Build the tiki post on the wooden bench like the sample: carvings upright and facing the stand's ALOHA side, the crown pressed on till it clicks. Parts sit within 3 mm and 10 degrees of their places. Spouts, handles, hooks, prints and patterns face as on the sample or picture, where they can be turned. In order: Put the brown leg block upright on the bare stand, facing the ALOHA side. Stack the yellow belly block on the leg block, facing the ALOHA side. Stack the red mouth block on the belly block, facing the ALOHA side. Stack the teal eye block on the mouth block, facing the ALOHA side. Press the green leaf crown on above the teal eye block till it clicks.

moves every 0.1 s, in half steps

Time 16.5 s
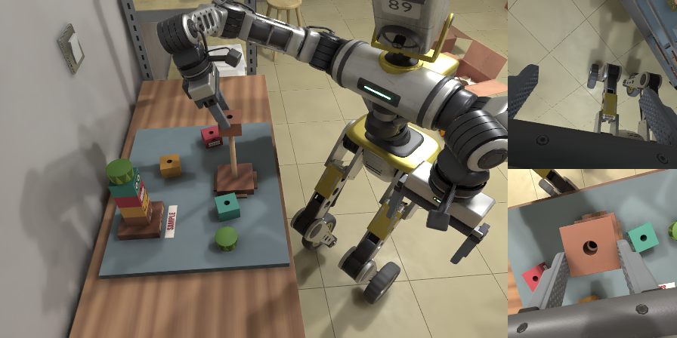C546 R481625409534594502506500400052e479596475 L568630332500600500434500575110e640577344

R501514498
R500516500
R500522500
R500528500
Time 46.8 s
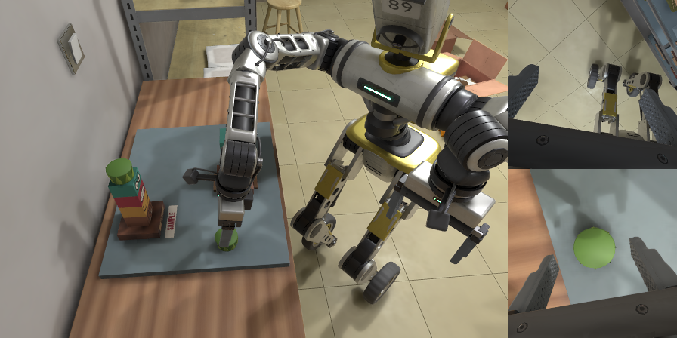C546 R478665361479598498494501600078e498599433 L568630332500600500434500575110e640577344

R500526500
R500544500
R500552500502500501500
R500544500
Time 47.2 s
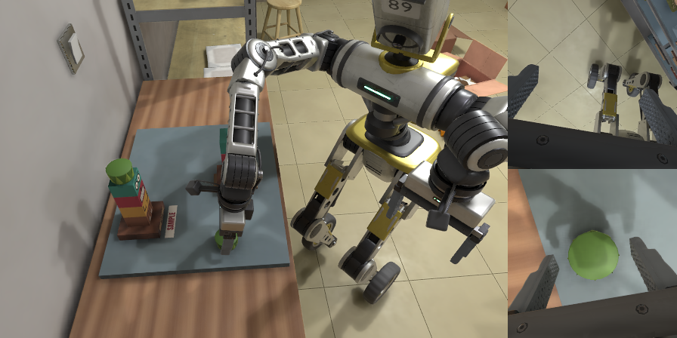C546 R478675361479598499494500600078e497603432 L568630332500600500434500575110e640577344

R500528500500500500460
R500514500500500500460
R499506502500500500460
R499504502500500500490
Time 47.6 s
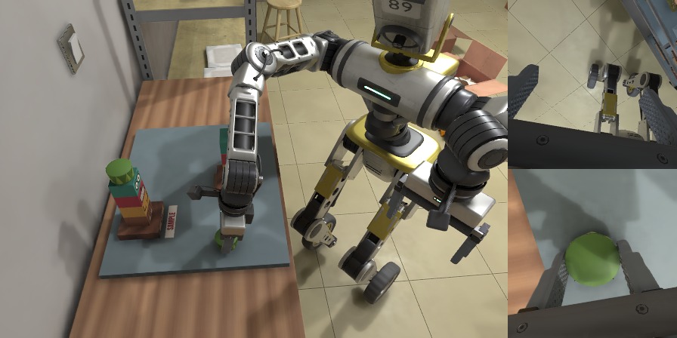C546 R478677361479598499494500600052e497605431 L568630332500600500434500575110e640577344

R499504502500500500490
R500504500500500500490
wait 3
R499494502
R500480504
R500456509
R502438519
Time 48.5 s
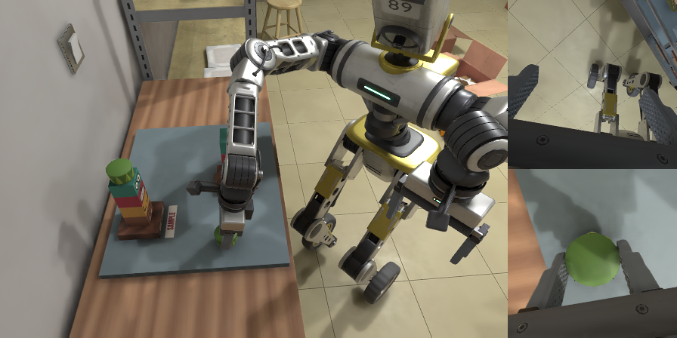C546 R478673362479598499494500600052e497602433 L568630331500600500434500575110e640577344

R504422536500498500500
R506414550501496498500
R507412557501496498500
R506416562502496501500
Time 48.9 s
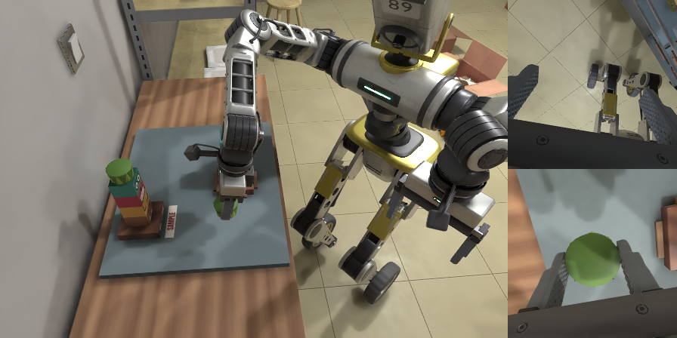C546 R479657370479598498492500600052e494589444 L568630332500600500434500575110e640577344

R506420566502494501500e496442570
R505422570501494498500
R505424574501494498500
R506430575
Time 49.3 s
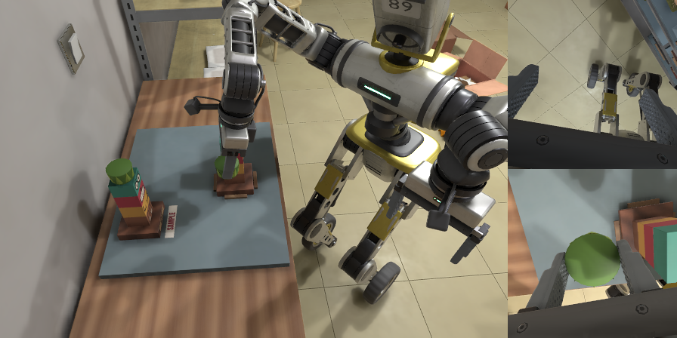C546 R481638387479598497487500599052e493578460 L568630331500600500434500575110e640577344

R505436577500496500500
R504448576500494500500
R502472571503494499500
R501496559503494499500
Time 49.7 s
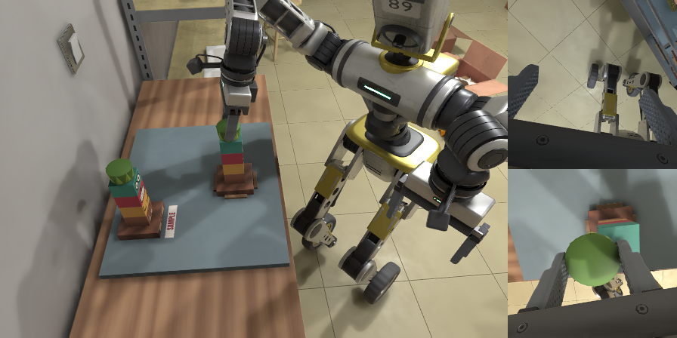C546 R482627403479598496483500599052e492574477 L568630332500600500434500575110e640577344

R501510541
R501512525500496500500
R499508511
R499504502
